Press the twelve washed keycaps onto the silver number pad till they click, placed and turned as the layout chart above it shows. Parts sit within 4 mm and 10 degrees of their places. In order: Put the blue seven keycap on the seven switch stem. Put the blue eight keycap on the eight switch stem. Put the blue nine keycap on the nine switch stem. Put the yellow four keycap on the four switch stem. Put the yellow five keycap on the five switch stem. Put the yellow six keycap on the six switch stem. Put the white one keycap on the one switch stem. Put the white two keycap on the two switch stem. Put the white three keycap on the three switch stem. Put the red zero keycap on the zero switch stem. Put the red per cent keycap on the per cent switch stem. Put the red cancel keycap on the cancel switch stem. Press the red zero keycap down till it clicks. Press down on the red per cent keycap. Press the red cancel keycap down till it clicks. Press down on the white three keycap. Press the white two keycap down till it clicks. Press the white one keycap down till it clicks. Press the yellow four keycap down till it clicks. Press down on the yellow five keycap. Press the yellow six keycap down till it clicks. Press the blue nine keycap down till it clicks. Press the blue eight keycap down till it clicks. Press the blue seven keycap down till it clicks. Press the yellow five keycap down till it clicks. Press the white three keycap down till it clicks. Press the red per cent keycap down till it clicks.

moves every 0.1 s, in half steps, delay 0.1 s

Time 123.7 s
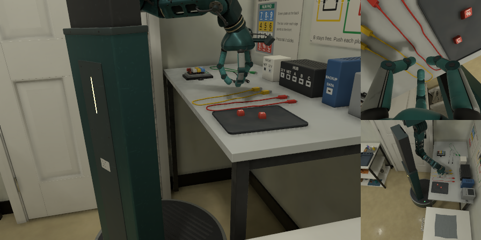C521 R543548451500600501410500456027t500478653i519511653m481511653e472484479

R543502379498582500500
R539508394496574501500
R532518411496566499500
R524532435498552498500
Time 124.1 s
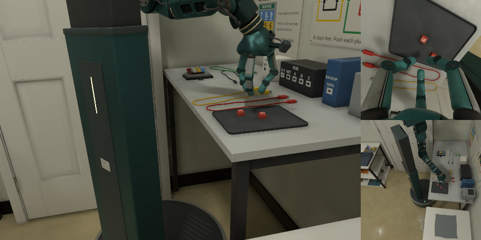C521 R550550430500600501400500507027t500478653i519511653m481511653e482485472

R517540455498536498500
R512532474498520500500
R506520487498510500500
hold
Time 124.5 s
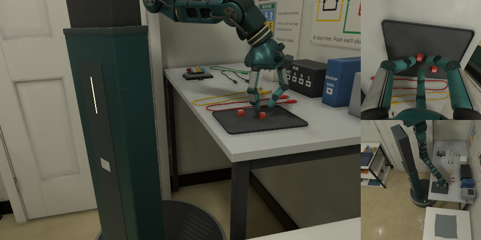C521 R552556423500600501403500525027t500478653i519511653m481511653e486485469

R502504500
hold
hold
hold
R500512500
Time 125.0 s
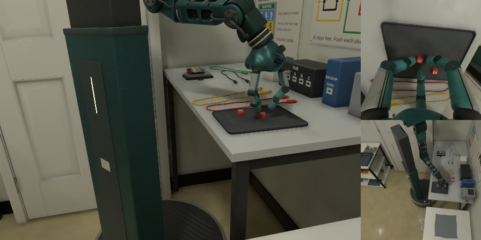C521 R552557423500600500403500525027t500478653i519511653m481511653e486485469

R502526500t500504500i497498500m503498500
R502528500t500506500i495497500m505497500
R502520500
R500512500t500506500i495497500m505497500
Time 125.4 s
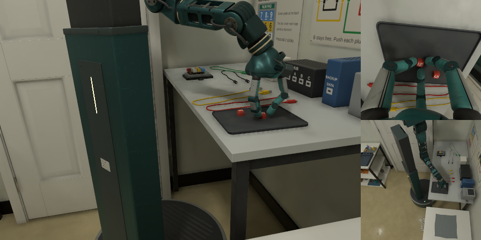C521 R553561423500600500403500525018t500483653i516509653m485509653e487485468

Rt500506500i495497500m505497500
Rt500502499i498499499m502499499
Rt500503498i495497497m505497497
hold
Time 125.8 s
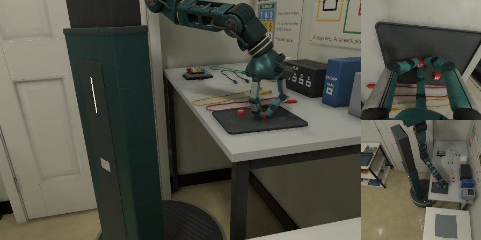C521 R553562423500600500403500525015t500485653i514508653m486508653e487485468

hold
R498484500i496498498
R498464500
R500448502500498500500
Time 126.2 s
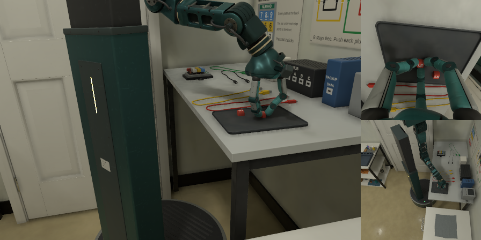C521 R552559423500600500403500525015t500485653i514508653m487508653e486485469

R499446506500496500500
R493452519500488500500
R487464533500478500500
R483480554500464500500
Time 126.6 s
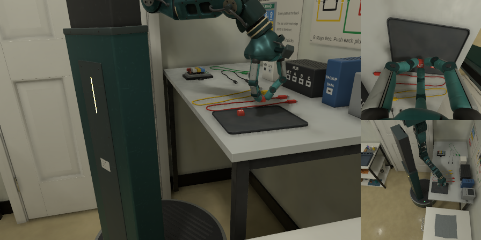C521 R551549426500600500401500517015t500485653i514508653m487508653e483485472

R476492573500450500500
R467500595500436502500
R464500610500426502500
R460500622502418500500
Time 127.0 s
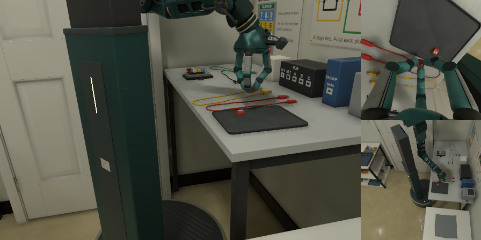C521 R545548445499600499403499474015t500485653i514508653m487508653e474485478

R458500627502414500500
R457502629502412500500
R458502627502414502500
R458500627504414501500
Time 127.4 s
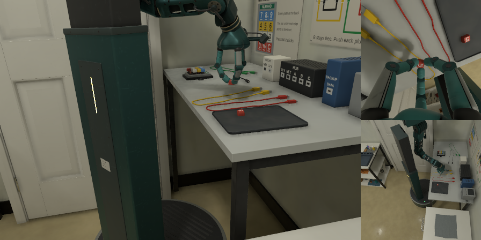C521 R537548471500600499435499424015t500485653i514508653m487508653e463483478

R457500629502412502500
R457500629502412500500
R457500629502414502500
R459500629504414501500
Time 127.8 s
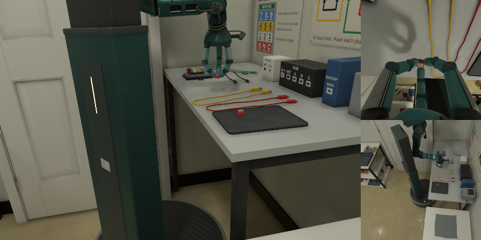C521 R528548497501600498492498400015t500485653i514508653m487508653e462483467

R459500629504414501500
R457502631502414502500
R459502631502414502500
R459500631503412504500
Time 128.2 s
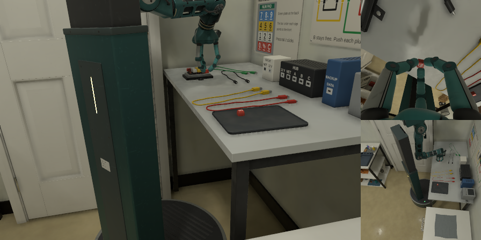C521 R519548523501600499551499414015t500485653i514508653m487508653e477485466

R459498631501412504500
R459498629500416502500
R462500622502420502500
R465504607502430502500
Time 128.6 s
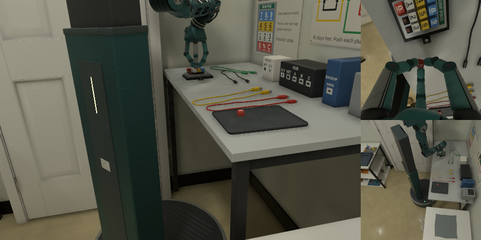C521 R511548548501600499591499458015t500485653i514508653m487508653e492484485

R471506590500440502500
R479510566500456502500
R485514545500470502500
R492512526502484502500
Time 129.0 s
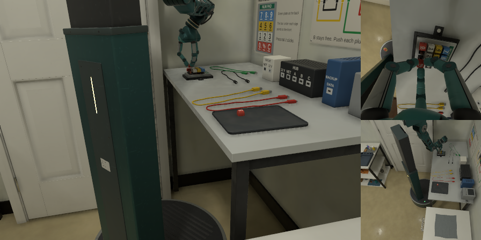C521 R506550563500600499600500490015t500485653i514508653m487508653e497478502

R496508513502492500500
R499506504
R500508502
R502508500
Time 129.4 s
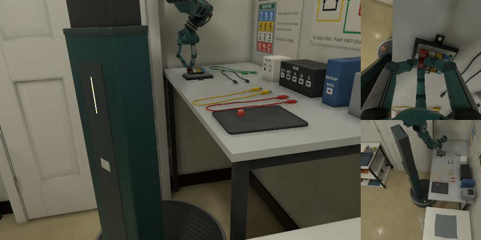C521 R506552564500600500600500494015t500485653i514508653m487508653e498477505

R502506500
hold
hold
Ri495498498m505499498
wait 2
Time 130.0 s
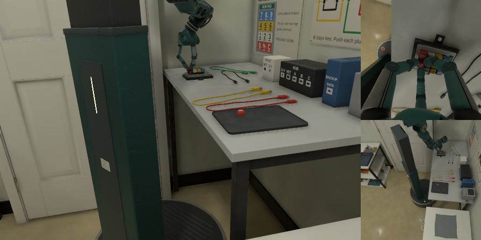C521 R506553564500600500600500494015t500485653i514508653m487508653e498477505

R500504500500498500500t500502499i498499499m502499499
Rt500501500i500500501m501500500
R500504500t500499500i501501500m499500500
Rt500498500i502501500m499501500
Rt500497500i502501500m498501500
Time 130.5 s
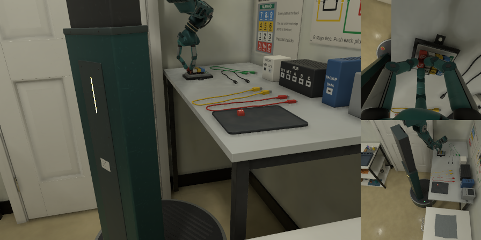C521 R506553564500600500600500495017t500484653i515509653m486508653e498477505

R500498500t500501500i499500500m501500500
R500492500t500495500i505503500m496502500
R502486500i507504500
R503482493498504502500i505503500
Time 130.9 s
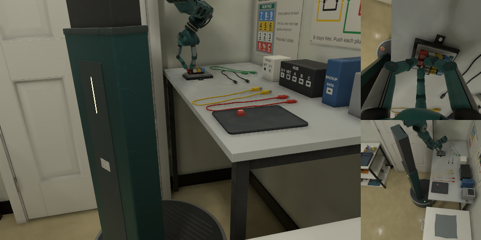C521 R506552564500600500600500495021t500481653i517510652m484509653e498477505

R504478485500508502500i501501500
R507480466500516500500
R511484447500526500500
R520492424500536500500
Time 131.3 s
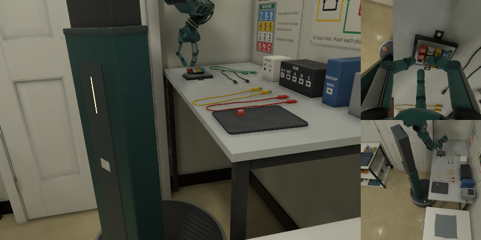C521 R507548560500600500599500486027t500478653i520511652m481511653e496481497

R524498405500544500500
R528502390498550500500
R531500381498552500500
R532500375500552498500
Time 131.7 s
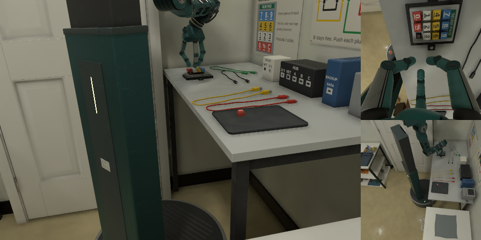C521 R512548540499600500590501456027t500478653i519511652m481511653e488485477

R531502373500552498500
R531502373498552498500
R533502373498552498500
R533502373498552498500
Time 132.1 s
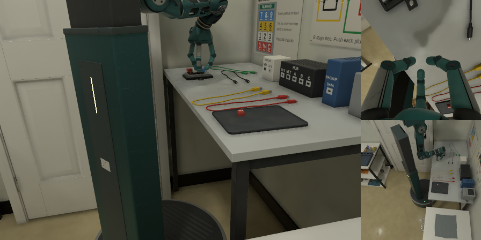C521 R518548514499600501568501426027t500478653i519511652m481511653e473485466

R534502375498552498500
R536502374496552499500
R535502372496552499500
R535502370496552499500
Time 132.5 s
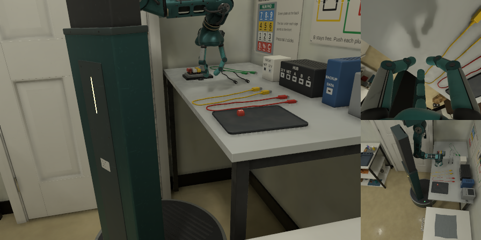C521 R525548488500600501536501407027t500478653i519511652m481511653e466484473

R537502370496552499500
R541502369496548499500
R541502367496544499500
R542502365495536497500
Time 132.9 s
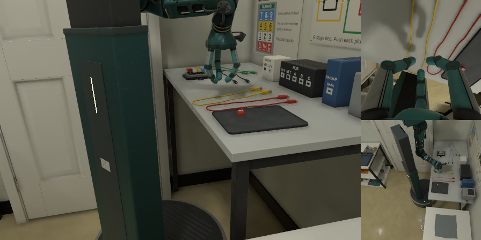C521 R532548462501600501501501400027t500478653i519511652m481511653e476485476

R541504369493528497500
R535510385494516499500
R524518405
R513530433500500502500
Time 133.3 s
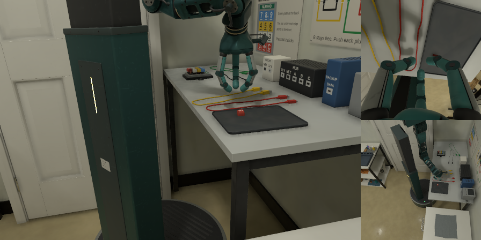C521 R539549438502600498484499401027t500478653i519511652m481511653e489485465

R505538457503498504500
R499532480503496504500
R497518492
hold
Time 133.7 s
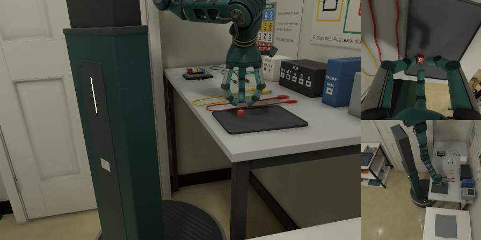C521 R540556430500600500486500401027t500478653i519511652m481511653e494484460

R500502500
hold
hold
hold
R500514500
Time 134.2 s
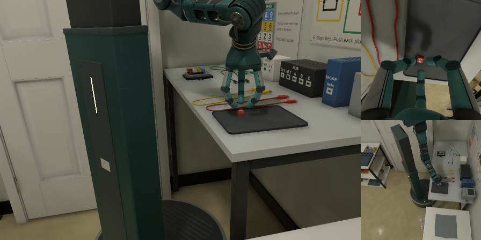C521 R540556429500600500486500401027t500478653i519511652m481511653e494484460

R500526502500502500500t500504499i498499500m504498499
R500528502t500506499i496498500m505497499
R500520500
R500512500t500505500i496498500m504498500
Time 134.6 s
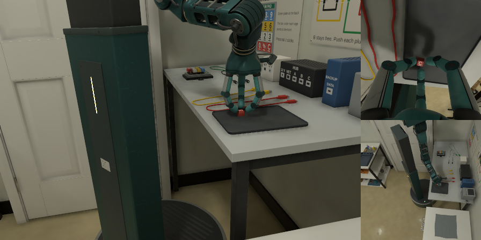C521 R540561430500600500485500401020t500482652i517510652m484509652e495484459

Rt500504500i496498500m504498500
Rt500504500i498499500m504498500
Rt500502499i497498498m503498498
Ri496498497m504498497
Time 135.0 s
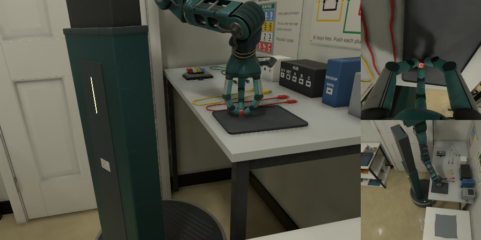C521 R540562430500600500485500401015t500485653i515509653m487508653e495484459

hold
R500498500i496498498m503498498
R500482500
R500464500
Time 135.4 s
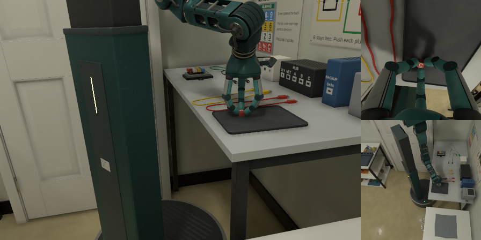C521 R540561430500600500485500401015t500485652i515509652m487508652e494484459

R500452500
R502448502498502500500
R511454504495504497500
R516466511495506493500
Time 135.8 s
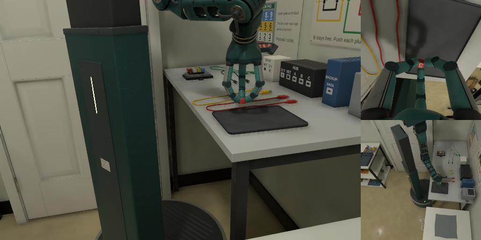C521 R541551430501600498483498401015t500485652i515509652m487508652e493484461

R507482531497502496500
R495492556502498500500
R487498579505494503500
R485498594503494504500
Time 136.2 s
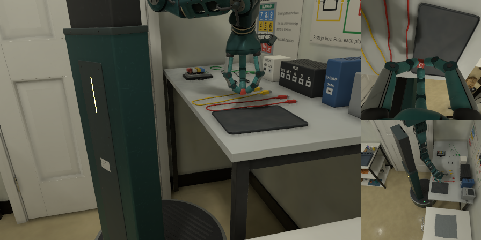C521 R541548440502600498484499401015t500485652i515509652m487508652e488485467

R485498606503494504500
R484498612502494502500
R487500614502496502500
R487500614502496502500
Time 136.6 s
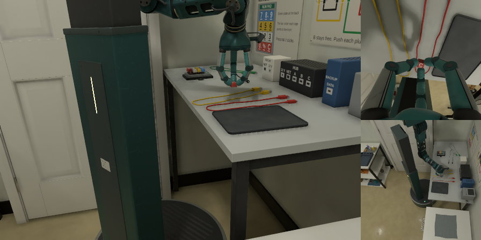C521 R538548462500600499488499401015t500485652i515509652m487508652e477485475

R487500618504496499500
R486500622
R481500631502498500500t500503498i497498499
R475500640502496500500
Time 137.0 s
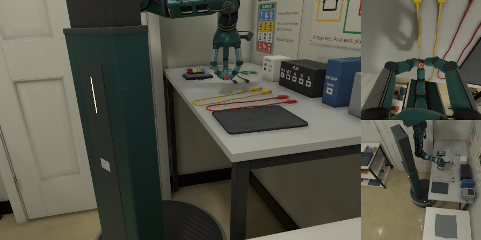C521 R535548488499600499490499401015t500485652i515509652m487508652e468484472

R469500643
R467500641
R464500636504498499500
R462500626504496499500
